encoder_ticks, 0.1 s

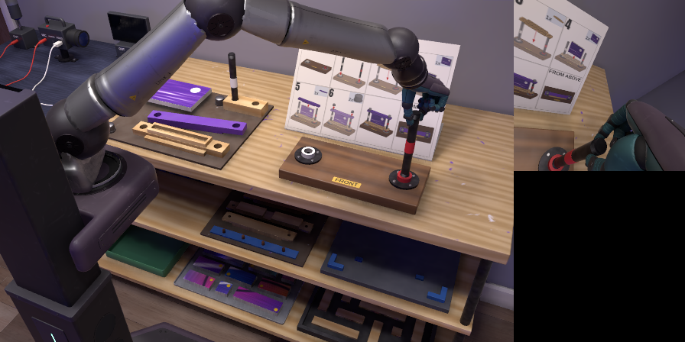R joints 64 53 14 59 9 37 -35, 499 -549 214, 0 0 -100, 87 -49 0, 8, tips 16 31 124, 15 62 125, 6 45 69, -10 42 62, -21 40 56. Torso joints 756. Base. Camera -499 -653 847, 69 35 -63, 42 -91 -4
2771,2648,2208,2716,2155,2464,1654,8,16,31,124,15,62,125,6,45,69,-10,42,62,-21,40,56,756,0,0,2048

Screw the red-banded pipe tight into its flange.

2771,2647,2208,2718,2155,2464,1654,13,17,27,124,14,67,125,6,45,69,-10,42,62,-21,40,56,756,0,0,2048
